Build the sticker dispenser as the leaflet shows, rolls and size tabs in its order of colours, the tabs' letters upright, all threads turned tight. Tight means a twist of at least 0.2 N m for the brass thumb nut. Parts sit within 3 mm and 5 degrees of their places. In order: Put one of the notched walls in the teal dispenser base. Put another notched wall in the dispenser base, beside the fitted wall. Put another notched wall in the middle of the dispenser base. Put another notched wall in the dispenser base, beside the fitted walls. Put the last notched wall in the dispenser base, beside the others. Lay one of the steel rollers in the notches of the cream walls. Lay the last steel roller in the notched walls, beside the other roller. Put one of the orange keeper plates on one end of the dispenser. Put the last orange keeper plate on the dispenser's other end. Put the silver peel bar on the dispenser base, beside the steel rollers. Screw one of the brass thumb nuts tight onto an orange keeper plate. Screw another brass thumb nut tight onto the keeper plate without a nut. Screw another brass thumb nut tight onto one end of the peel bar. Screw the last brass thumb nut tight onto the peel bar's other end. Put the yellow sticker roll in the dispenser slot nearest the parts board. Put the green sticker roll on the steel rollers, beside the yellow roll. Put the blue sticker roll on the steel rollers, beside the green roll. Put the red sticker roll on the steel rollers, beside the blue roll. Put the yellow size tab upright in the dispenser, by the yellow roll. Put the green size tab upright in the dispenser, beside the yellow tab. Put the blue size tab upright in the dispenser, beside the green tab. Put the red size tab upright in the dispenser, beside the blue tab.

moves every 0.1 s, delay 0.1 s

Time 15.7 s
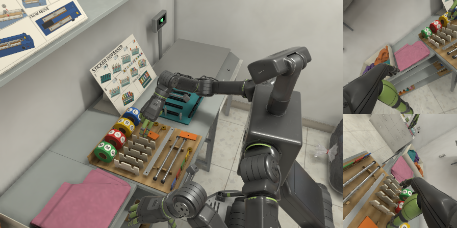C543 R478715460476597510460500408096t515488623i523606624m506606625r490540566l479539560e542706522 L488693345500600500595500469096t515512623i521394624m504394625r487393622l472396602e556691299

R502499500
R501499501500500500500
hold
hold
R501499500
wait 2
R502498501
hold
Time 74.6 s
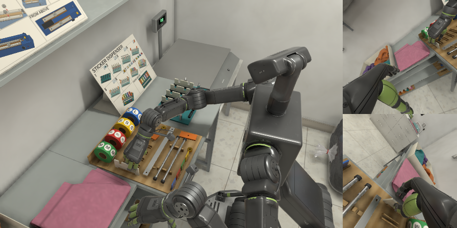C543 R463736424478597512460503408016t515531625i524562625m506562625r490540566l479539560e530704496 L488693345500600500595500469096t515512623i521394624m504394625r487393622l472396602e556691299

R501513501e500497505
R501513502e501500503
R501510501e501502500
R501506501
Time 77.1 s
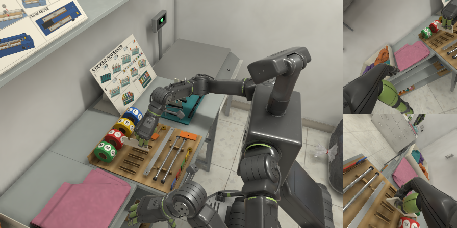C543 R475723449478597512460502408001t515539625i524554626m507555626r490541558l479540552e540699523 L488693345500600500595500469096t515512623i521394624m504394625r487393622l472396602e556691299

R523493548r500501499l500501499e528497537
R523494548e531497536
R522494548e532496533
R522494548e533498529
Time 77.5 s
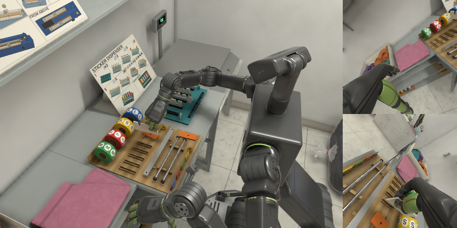C543 R484720470478597512460502408001t515539625i524554626m507555626r490542557l478541551e553698539 L488693345500600500595500469096t515512623i521394624m504394625r487393622l472396602e556691299

R522493548e535497527
R522493548e537496525
R522494548e538493523
R522494548
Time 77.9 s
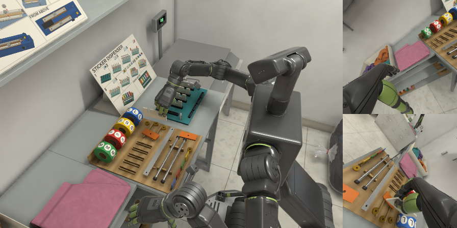C543 R494717491478597511460502408001t515539625i524554626m507555626r490542557l478541551e570696550 L488693345500600500595500469096t515512623i521394624m504394625r487393622l472396602e556691299

R521493547
R521495546500501500500
R519508542
R515521535t502510497m499494497r499501500
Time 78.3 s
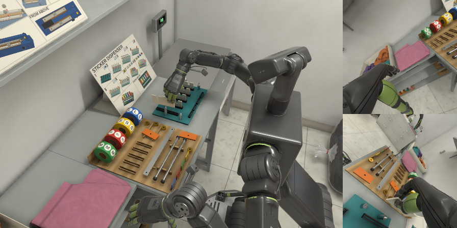C543 R504716511478597511460501409001t515539625i524554626m507555626r490542557l478541551e587694557 L488693345500600500595500469096t515512623i521394624m504394625r487393622l472396602e556691299

R508530522
R502533508
R500529501
R500522500
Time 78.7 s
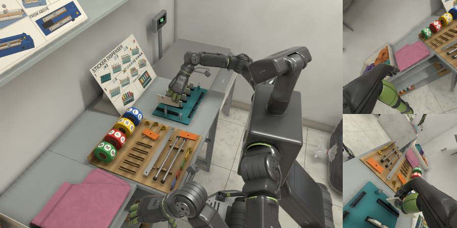C543 R507729519479597511460501408001t515539625i524554626m507554626r490542557l478541551e594697557 L488693345500600500595500469096t515512623i521394624m504394625r487393622l472396602e556691299

R500512500
hold
hold
hold
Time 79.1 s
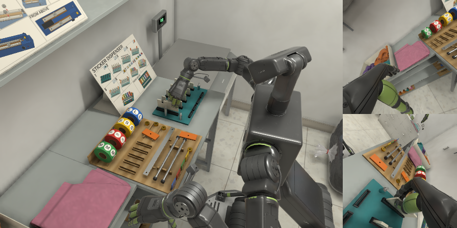C543 R507734519479597511460502408001t515539625i524554626m507554626r490542557l478541551e594697557 L488693345500600500595500469096t515512623i521394624m504394625r487393622l472396602e556691299

hold
hold
R499499500
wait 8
R499499502497500498500
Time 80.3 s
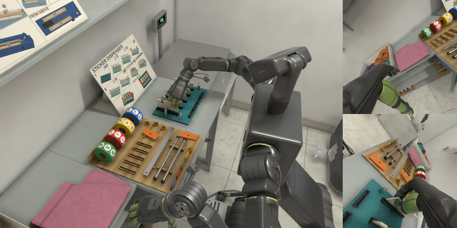C543 R507734519479597510460501408001t515539625i524554626m507554626r490542557l478541551e594698557 L488693345500600500595500469096t515512623i521394624m504394625r487393622l472396602e556691299

R498499503495499496500
R498502503
R499504501499500499500
R500506500499500500500
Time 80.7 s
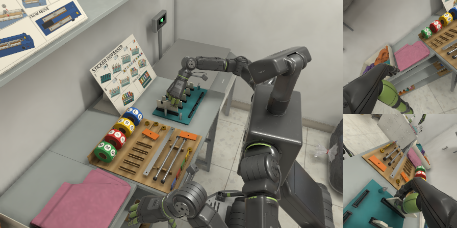C543 R506735519483598506461499408001t515539625i524554626m507554626r490542557l478541551e592699556 L488693345500600500595500469096t515512623i521394624m504394625r487393622l472396602e556691299

R500506501
R500506501501500502500
R500507500502500503500
R503509499502500505500
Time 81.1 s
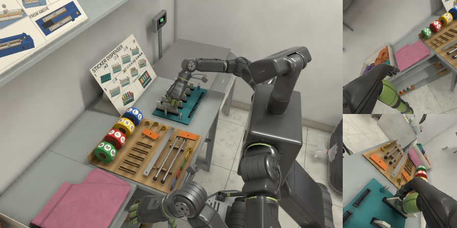C543 R506738519480598507461499408001t515539625i524554626m507554626r490542557l478541551e594700556 L488693345500600500595500469096t515512623i521394624m504394625r487393622l472396602e556691299

R504509499503500507500
R503506500502500505500
R502503499501500503500
hold
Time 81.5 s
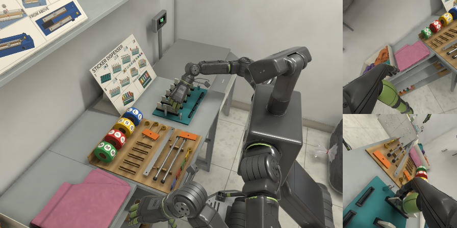C543 R507741519473596510461499408001t515539625i524554626m507554626r490542557l478541551e598699557 L488693345500600500595500469096t515512623i521394624m504394625r487393622l472396602e556691299

hold
R500500501
hold
hold
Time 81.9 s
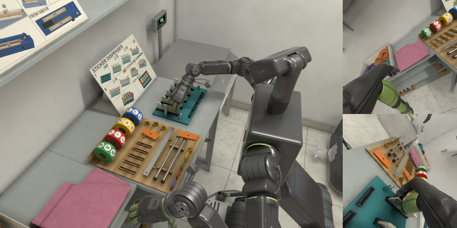C543 R507741519473596510461499408001t515539625i524554626m507554626r490542557l478541551e598699557 L488693345500600500595500469096t515512623i521394624m504394625r487393622l472396602e556691299

R500500500
R500501500
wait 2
Rt501508498i499497499m499496498
Rt500503499i500499499m500498499
Rt500499500i500501500m500501500
Rt500497500i500503500m500503500
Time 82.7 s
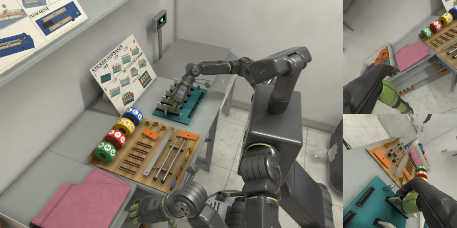C543 R507741519473596510461499408002t515538625i524555626m507555626r490542557l478541551e598699557 L488693345500600500595500469096t515512623i521394624m504394625r487393622l472396602e556691299

Rt500495500i500505500m500505500
Rt500493500i500507500m500507500r500500503l500499501
Rt500496500i500505500m500505500r500499504l501498505
Ri500502500m500502500l500499504
